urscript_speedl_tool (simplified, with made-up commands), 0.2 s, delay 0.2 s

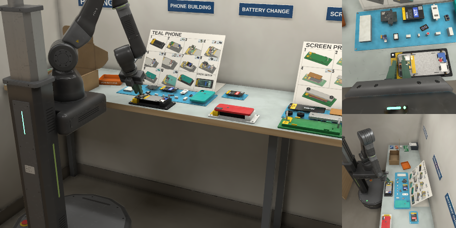R -153 597 1845, 22 86 47, 91 0 -42, 13. Camera 646, 0 36 93, 100 0 0

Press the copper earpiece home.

speedl(in_tool([-0.010, 0.000, 0.025, 0.00, 0.00, 0.00]), a=5)
rq_move(255)
